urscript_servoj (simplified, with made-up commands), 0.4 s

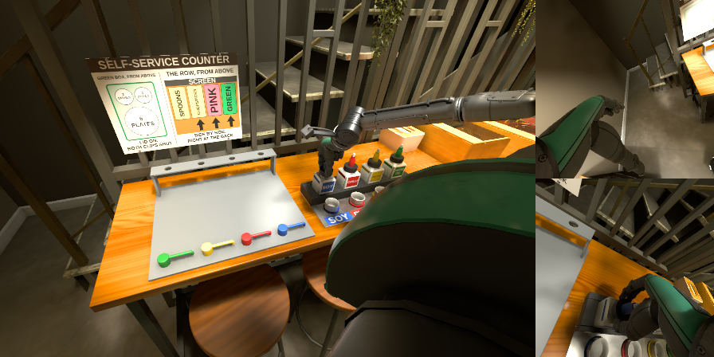R joints 35 110 -59 103 65 -42 63, 363 -619 116, -1 -1 -100, 72 -70 0, 34, tips 15 21 124, 23 70 125, 6 72 125, -10 40 60, -21 40 54. L joints 22 118 24 99 118 -92 19, 325 376 537, 0 0 -100, -100 0 0, 96, tips 15 12 123, 21 -106 124, 4 -106 125, -13 -107 122, -28 -104 102. Torso joints 399. Base. Head -45 36. Camera 67 -62 523, 57 -57 -59, -71 -71 1
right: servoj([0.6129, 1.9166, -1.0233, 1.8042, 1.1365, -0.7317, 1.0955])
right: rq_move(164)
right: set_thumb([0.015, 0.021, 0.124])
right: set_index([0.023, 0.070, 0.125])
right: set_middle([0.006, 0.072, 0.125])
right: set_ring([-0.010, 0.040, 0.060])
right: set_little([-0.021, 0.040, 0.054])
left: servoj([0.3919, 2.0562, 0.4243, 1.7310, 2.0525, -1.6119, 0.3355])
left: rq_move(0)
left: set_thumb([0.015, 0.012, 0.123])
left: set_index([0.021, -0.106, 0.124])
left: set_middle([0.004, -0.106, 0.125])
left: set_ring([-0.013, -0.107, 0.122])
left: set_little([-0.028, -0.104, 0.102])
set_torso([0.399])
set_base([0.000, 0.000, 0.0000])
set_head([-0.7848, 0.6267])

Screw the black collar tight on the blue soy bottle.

right: servoj([0.6144, 1.7033, -0.8676, 1.7536, 0.9566, -1.3417, 1.7059])
right: rq_move(199)
right: set_thumb([0.015, 0.022, 0.124])
right: set_middle([0.006, 0.071, 0.125])
right: set_ring([-0.010, 0.040, 0.059])
left: servoj([0.3937, 2.0551, 0.4241, 1.7316, 2.0525, -1.6130, 0.3360])
set_base([0.000, 0.000, -0.0001])
